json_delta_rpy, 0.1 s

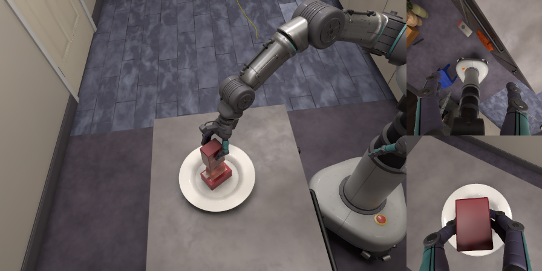R 496 -353 890, 49 -9 -87, -18 -98 0, 30, tips 0 -21 96, 8 20 97, -8 20 97. L 326 -1 960, 0 0 -100, 0 -100 0, 83, tips 0 50 96, 8 -49 97, -8 -49 97. Camera 758 -51 1524, -37 -45 -81, -66 74 -11

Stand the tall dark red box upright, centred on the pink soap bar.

{"right": {"position": {"x": -0.2, "y": 0.3, "z": -2.9}, "grip": 0.19}}
